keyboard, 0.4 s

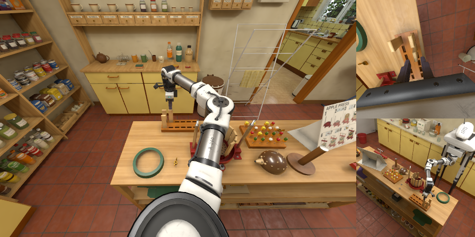R -50 486 624, -1 100 0, -2 0 100, 27. Base. Head 0 44. Camera 667, 0 69 72, 100 0 0

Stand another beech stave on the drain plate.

> a1 f18 s1
